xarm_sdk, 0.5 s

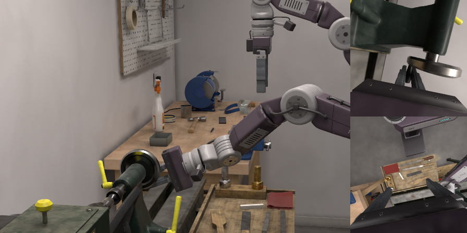R 429 -196 410, 0 0 -100, 0 100 0, 110. L 751 41 174, 93 14 -34, 35 0 94, 17. Camera 334 1461 646, 21 -96 -19, -98 -21 -2
right.set_servo_cartesian([429.3, -196.2, 409.8, 180.0, -0.3, 180.0])
right.set_gripper_position(850)
left.set_servo_cartesian([751.4, 41.3, 173.7, 110.0, -2.8, 97.5])
left.set_gripper_position(131)

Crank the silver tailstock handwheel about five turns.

right.set_servo_cartesian([427.2, -196.6, 410.6, 180.0, -0.1, 180.0])
left.set_servo_cartesian([691.7, 41.3, 216.7, 109.8, -2.9, 97.6])
left.set_gripper_position(100)
